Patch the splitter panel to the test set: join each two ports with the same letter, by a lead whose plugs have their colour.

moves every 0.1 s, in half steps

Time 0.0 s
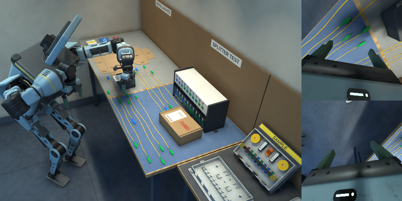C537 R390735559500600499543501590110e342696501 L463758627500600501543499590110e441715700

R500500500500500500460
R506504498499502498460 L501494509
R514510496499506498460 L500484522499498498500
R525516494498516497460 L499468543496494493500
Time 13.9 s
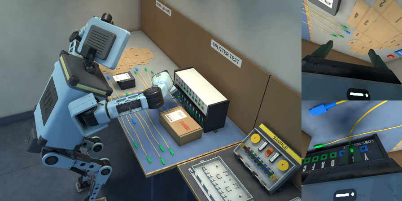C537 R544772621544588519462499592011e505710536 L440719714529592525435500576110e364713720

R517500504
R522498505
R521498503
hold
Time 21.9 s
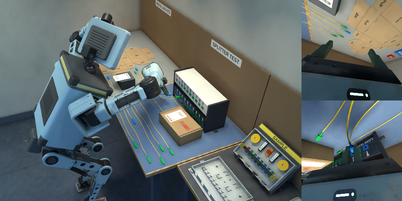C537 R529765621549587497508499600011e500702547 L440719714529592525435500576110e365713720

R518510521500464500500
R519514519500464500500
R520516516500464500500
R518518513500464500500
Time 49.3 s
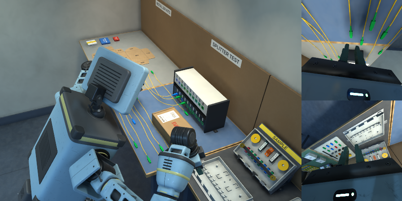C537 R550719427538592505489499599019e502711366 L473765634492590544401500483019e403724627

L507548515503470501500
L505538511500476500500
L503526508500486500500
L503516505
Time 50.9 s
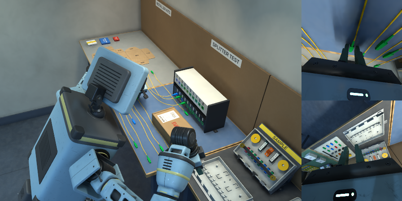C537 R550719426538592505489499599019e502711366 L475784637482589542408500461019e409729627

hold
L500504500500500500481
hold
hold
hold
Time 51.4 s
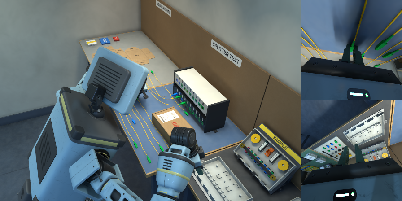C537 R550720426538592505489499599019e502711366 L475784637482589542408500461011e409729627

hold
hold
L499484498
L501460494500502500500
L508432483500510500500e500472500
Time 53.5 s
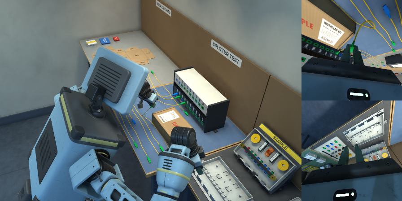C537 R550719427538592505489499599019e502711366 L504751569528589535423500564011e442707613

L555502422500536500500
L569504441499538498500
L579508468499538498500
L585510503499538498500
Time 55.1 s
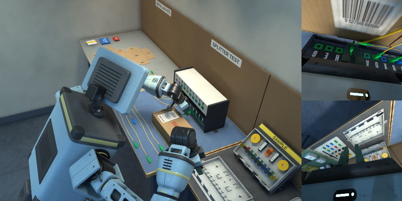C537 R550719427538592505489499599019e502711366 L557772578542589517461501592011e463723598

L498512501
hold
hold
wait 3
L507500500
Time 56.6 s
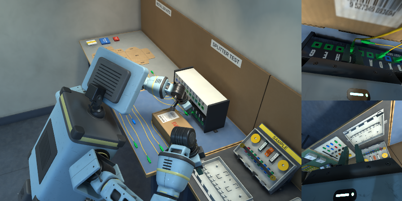C537 R550719427538592505489499599019e502711366 L562772579541590518461500592011e466724594

L504500502
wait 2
L509502504
L514502507
hold
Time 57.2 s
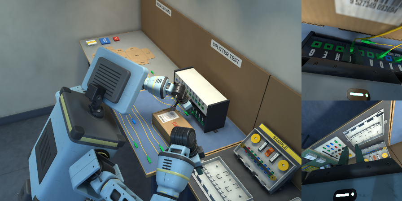C537 R550719427538592505489499599019e502711366 L562772579540590517461500592011e467724593

hold
L509502506
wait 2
L514500510
L519500514
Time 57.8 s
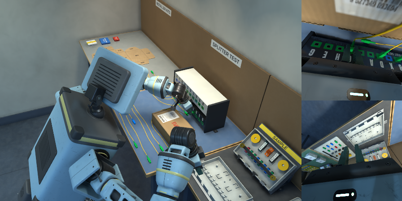C537 R550719426538592505489499599019e502711366 L563772579540590517461500592011e467724592

hold
hold
hold
hold
L506500506
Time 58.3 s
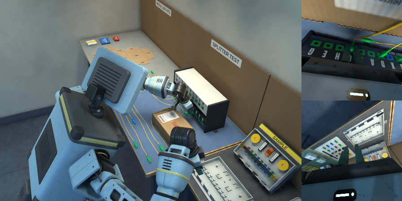C537 R550719426538592505489499599019e502711366 L564772580540590516461500592011e468724592

L501500502
L500500500
hold
hold
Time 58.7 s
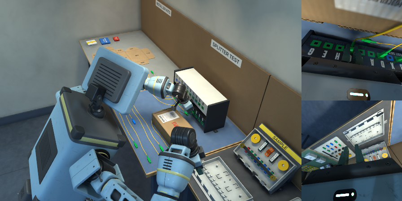C537 R550719427538592505489499599019e502711366 L564772580541590517461500592011e467724593

L497500499
L497502499
hold
hold
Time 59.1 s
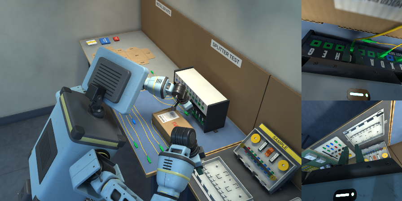C537 R550720427538592505489499599019e502711366 L564772580542589518461500592011e467724593

L496502498500498500510
L496502498500498500508
hold
hold
L498490501
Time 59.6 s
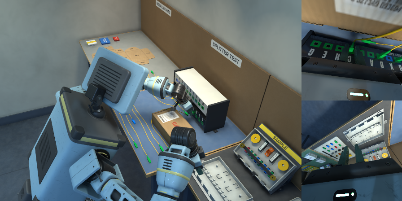C537 R550720427538592505489499599019e502711366 L563773579541589518460500592019e467724593

L496474500
L483452506500492500500
L464434514500476500500
L443434527500466500500
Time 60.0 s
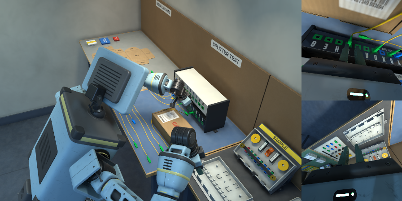C537 R550720427538592505489499599019e502711366 L559763581540589521453500588019e464719596

L428448536500464500500
L419466545498464501500
L415480549498462501500
L412492552499462503500
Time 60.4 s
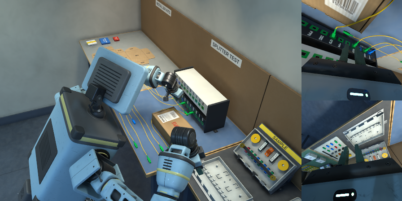C537 R550720427538592505489499599019e502711366 L545755589534589530433501574019e454714605

L412500552501462502500
L413506553501462502500
L413512553498464501500
L415516552498464501500
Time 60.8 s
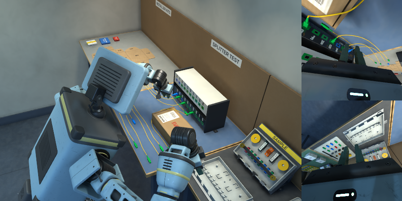C537 R550720427538592505489499599019e502711366 L526755600524589538415500553019e442715615

L415518552501462502500e442506532
L415520552501462502500e440502529
L416520551498464501500
L416522551498464501500
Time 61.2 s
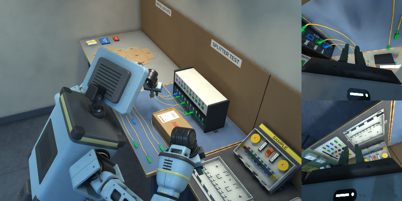C537 R550720427538592505489499599019e502711366 L505760613511589544403500524019e429716621

L417524553501462502500
L417526553501462502500
L419528552500464500500
L417528553500464500500
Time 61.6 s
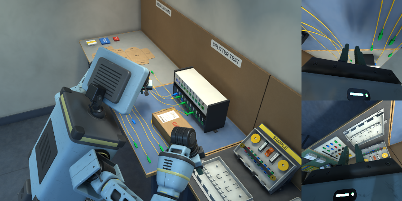C537 R550720427538592505489499599019e502711366 L487765624499589545400500496019e415720626

L419530552501462502500
L419530552501462502500
L421532551500464500500
L426530547500470500500
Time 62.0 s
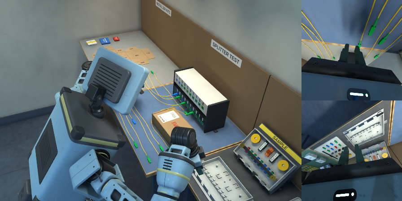C537 R550720427538592505489499599019e502711366 L469772635486589543405500469019e401724627

L438526540498478501500
L456518528500486500500
L475510516
L490504506
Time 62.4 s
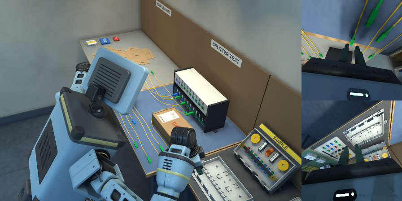C537 R550719427538592505489499599019e502711366 L459776642481589541409500458019e393726627

L497502502
hold
hold
hold
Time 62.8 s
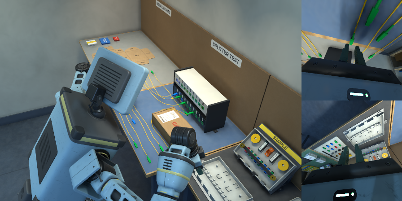C537 R550720427538592505489499599019e502711366 L459776642481589541409500458019e392726627

L501516502499500503500e503498501
L501532502e506496501
L501536502e500502500
L501530502500502500500
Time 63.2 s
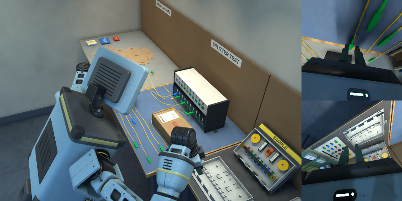C537 R550720427538592505489499599019e502711366 L459781642480589541409499458019e393726627

L502520499
L502510499
hold
hold
L500504500500500500481
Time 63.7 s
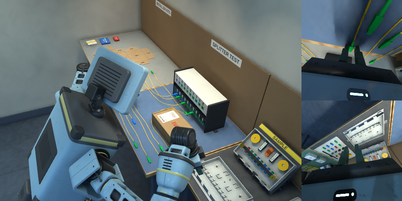C537 R550720427538592505489499599019e502711366 L459784642481589541409499459018e393727627

hold
hold
L499504498
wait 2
L498484497
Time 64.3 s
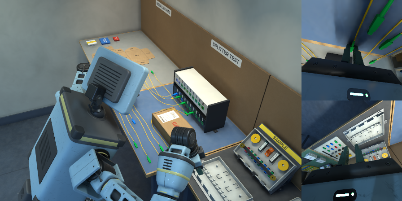C537 R550720427538592505489499599019e502711366 L459784642481589542409500459011e393727627

L501460494498502501500
L509434487497512499500
L515422476500522500500
L522422464500530500500
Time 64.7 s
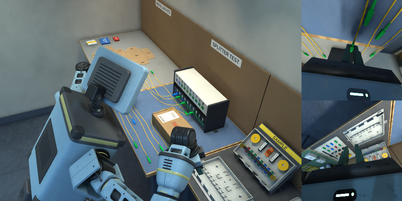C537 R550719427538592505489499599019e502711366 L460774640484589542407499465011e393724627

L531428456500534500500
L539440449500536500500
L543452441500536500500e534476497
L547462437500536500500
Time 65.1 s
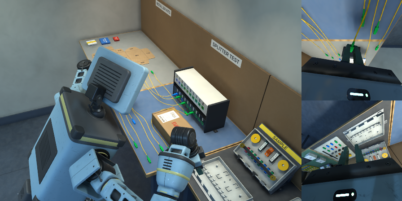C537 R550720427538592505489499599019e502711366 L467759630495589545401499489011e398720627

L551470434500536500500
L554478432498538501500
L553484431498538501500
L553486431499536498500
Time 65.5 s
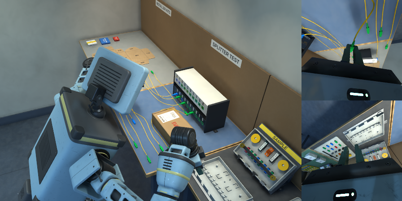C537 R550719427538592505489499599019e502711366 L478753616507589545402499518011e408717626

L553490431499536498500e550482489
L555492429500538500500e553482487
L556492431500538500500e552482485
L557496433499536498500
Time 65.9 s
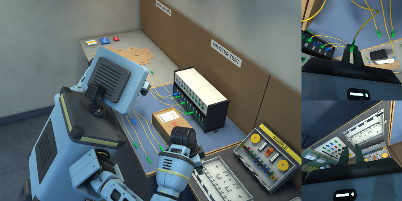C537 R550719427538592505489499599019e502711366 L491751599520589540412499547011e420713624

L559498433499536498500
L562500437500536500500
L565502442500536500500
L571506447500538500500
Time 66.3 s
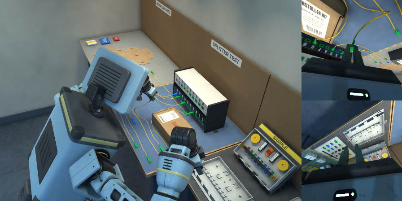C537 R550720427538592505489499599019e502711366 L505751585530589533428499569011e432712619

L576508456500538500500
L580508470499536498500
L585510484499536498500
L589508498499532498500e536506479
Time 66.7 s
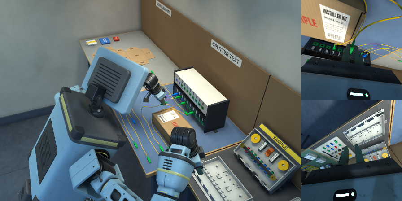C537 R550719427538592505489499599019e502711366 L522753578538590523450499586011e442714614

L594508509500524500500e544506472
L598508520500514500500e547506465
L598514530
L589526535
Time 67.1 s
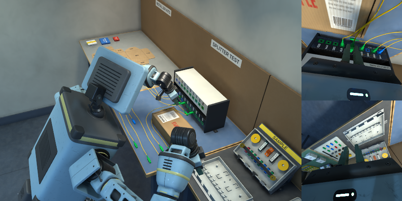C537 R550720427538592505489499599019e502711365 L543754581540590518461499592011e453715607

L575546532
L548560524
L522566512
L506556506
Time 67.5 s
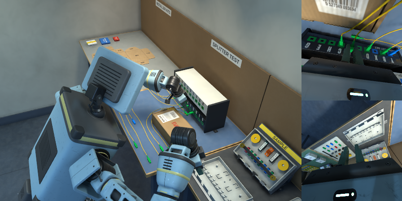C537 R550720427538592505489499599019e502711366 L555766586540590518461499592011e459721602

L501540502
L498522501
L498510501
hold
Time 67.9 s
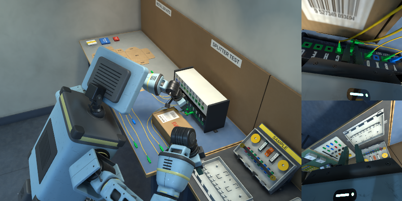C537 R550719427538592505489499599019e502711365 L555772586541590518460499592011e459724602

L500502500
hold
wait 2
L508500502501500497500
L514502503
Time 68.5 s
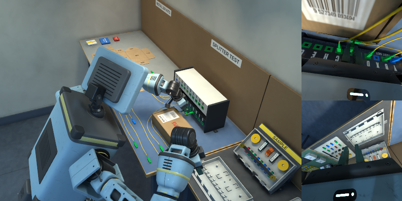C537 R550719427538592505489499599019e502711365 L555772586541589518460500592011e460724602

L517502504
L515500505
L513500506
L513500506
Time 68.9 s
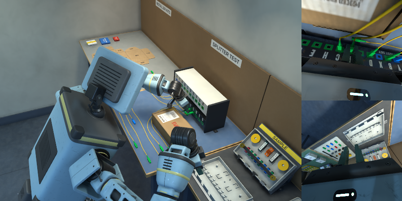C537 R550719427538592505489499599019e502711365 L558772587541589518460500592011e462725599

L513502506
L514502507
L515502509
L515502509501498497500
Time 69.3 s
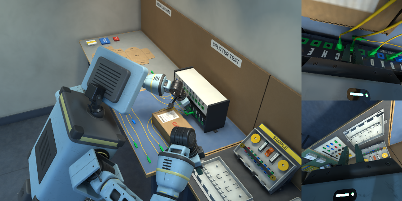C537 R550719426538592505489499599019e502711366 L560772588541590518460500592011e463725597

L513502509
hold
hold
L509502506
L503500505
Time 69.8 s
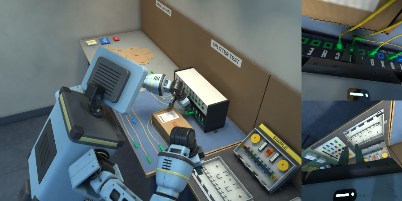C537 R550719426538592505489499599019e502711365 L560772588541590518460500592011e463725597

L499500503
L497500499
hold
L497498499
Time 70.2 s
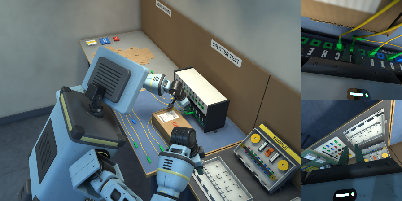C537 R550720427538592505489499599019e502711366 L560772588542589519460500592011e463725598

hold
hold
L500500500
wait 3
L498500501500500500510
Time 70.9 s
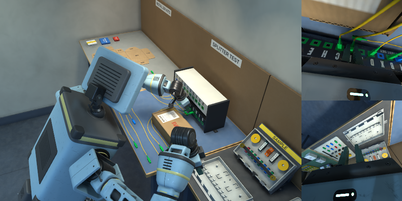C537 R550720427538592505489499599019e502711366 L560772588542589519460500592011e463725598

L498500501500500500508
hold
hold
L499492498
L493476500500498500500
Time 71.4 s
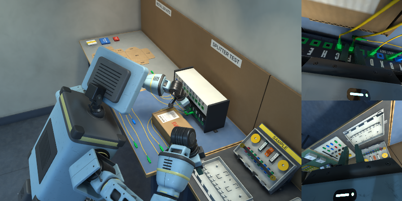C537 R550720427538592505489499599019e502711365 L560772588542589519460500592019e462725598

L482456502500490500500
L466440505498478501500
L449434509498466501500
L433444517500462500500
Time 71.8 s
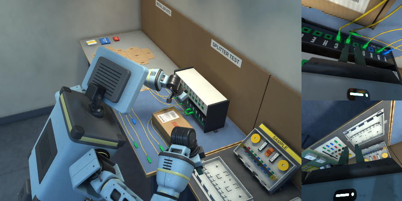C537 R550720427538592505489499599019e502711365 L555762589540589523449500586019e459718602

L421462522500462500500
L416478528498460501500
L412490530499460503500
L410500529499462503500
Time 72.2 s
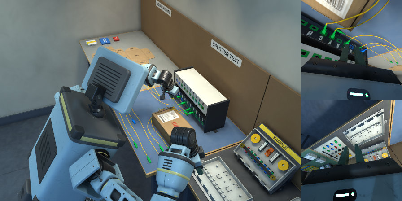C537 R550720427538592505489499599019e502711365 L535754595530589534424501565019e450714609

L410508529501462502500
L411514531500460500500
L411518531498460501500
L412522530499460503500
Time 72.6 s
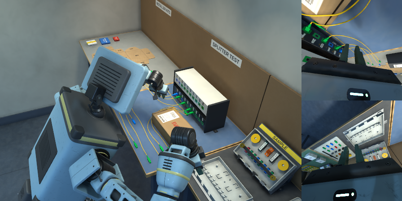C537 R550720427538592505489499599019e502711365 L516756601519589541409501541019e438716617

L412524530499460503500
L412526530498462501500
L415528531498462501500e447506525
L415530531501460502500e446502520
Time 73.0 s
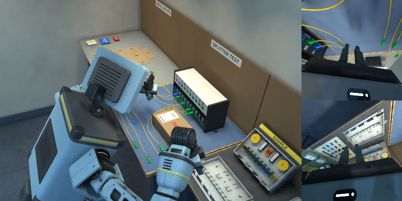C537 R550720427538592505489499599019e502711365 L497762608506589544401501513019e427718622

Re499500498 L417530530501460502500e444498517
L417530530498462501500e441506516
L417532530498462501500e441512516
L417534530500462500500
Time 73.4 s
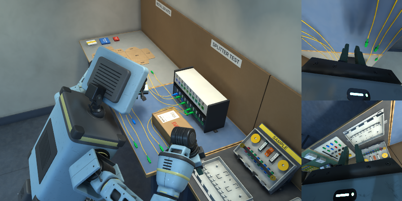C537 R550720427538592505489499599019e502711365 L478769614493589544401500483019e414719626

L423532528500464500500
L434530523500472500500
L448524519501482502500
L470514512
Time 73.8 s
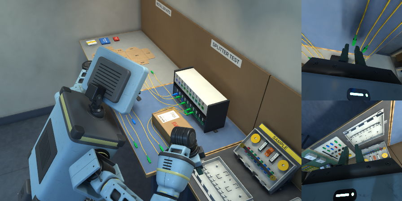C537 R550719427538592505489499599019e502711365 L464775619484589542407501463019e402723627

L487506506
L496502500
L498502501
hold
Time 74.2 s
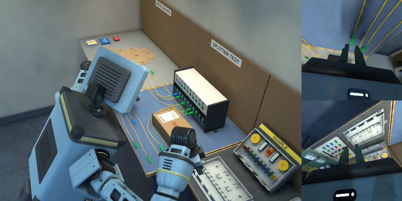C537 R550720427538592505489499599019e502711365 L462776620483589542407500462019e400724627

L500500500
hold
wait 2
L500510500500498500500
L502520499
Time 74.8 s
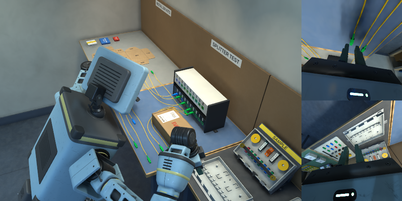C537 R550719427538592505489499599019e502711366 L462777620483589542408500462019e401724627

L503528501498498501500
L503528501
L500526500
L500520500
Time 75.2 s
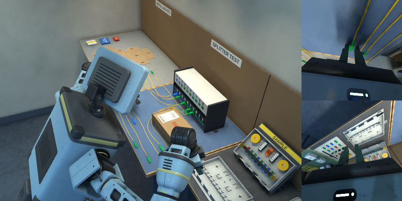C537 R550720427538592505489499599019e502711366 L462782620482589541408499461019e402726627

L500512500
L500506500
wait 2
L500504500500500500481
hold
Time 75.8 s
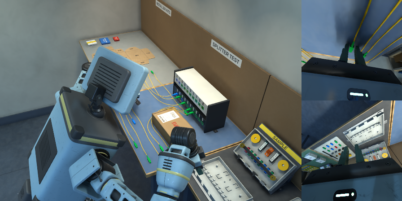C537 R550719427538592505489499599019e502711366 L462784620482589542408500461018e402726627

hold
hold
hold
hold
L499484498
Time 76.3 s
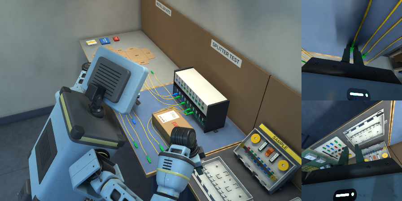C537 R550720427538592505489499599019e502711365 L463784620482589542408500461011e402726627

L503460493
L510434479500508500500e512472500
L518418462500516500500
L528420444500526500500e536460493
